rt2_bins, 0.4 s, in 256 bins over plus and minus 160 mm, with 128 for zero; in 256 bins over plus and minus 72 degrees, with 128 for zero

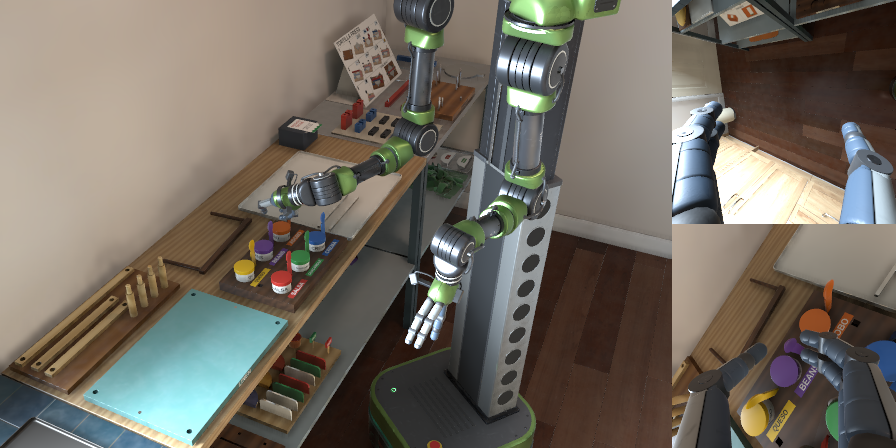R 498 -292 165, 12 -67 -73, -93 18 -31, 36, tips 0 -27 145, 12 26 146, -12 26 147. L 386 358 178, 50 24 -83, -69 -46 -55, 126, tips 0 75 145, 12 -74 147, -12 -74 147. Base. Camera 1089 1359 1305, -36 -75 -56, -90 43 0

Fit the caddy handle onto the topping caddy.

0 183 67 122 174 121 98 181 128 128 128 128 128 128 128 128 128 128 128 128 128 128 128 0 128 128 128 128 128 128 128 128 128 128 128 128
